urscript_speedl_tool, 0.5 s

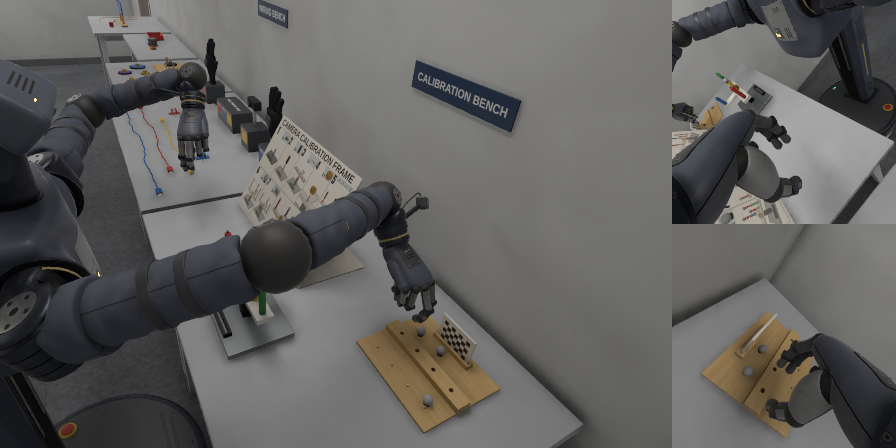R 192 588 605, 0 100 0, 61 0 -79, 44, tips 15 17 124, 24 77 126, 6 76 125, -10 40 66, -21 39 59. L -353 512 1024, 1 100 0, -15 0 99, 46, tips 15 -16 125, 24 -77 125, 6 -77 125, -10 -41 66, -21 -39 60. Base. Camera 683, 4 55 83, 100 -8 0

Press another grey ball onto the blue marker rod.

speedl(in_tool([0.058, 0.042, 0.070, 0.00, -0.01, 0.00]), a=5) # right
rq_move(138) # right
set_thumb([0.000, 0.000, 0.000]) # right
set_index([0.000, 0.000, 0.000]) # right
set_middle([0.000, 0.000, 0.000]) # right
set_ring([0.000, 0.000, 0.000]) # right
set_little([0.000, 0.000, 0.000]) # right
speedl(in_tool([0.000, 0.000, 0.000, 0.00, 0.00, 0.00]), a=5) # left
rq_move(133) # left
set_thumb([0.000, 0.000, 0.000]) # left
set_index([0.000, 0.000, 0.000]) # left
set_middle([0.000, 0.000, 0.000]) # left
set_ring([0.000, 0.000, 0.000]) # left
set_little([0.000, 0.000, 0.000]) # left
set_base([0.000, 0.000, 0.000])
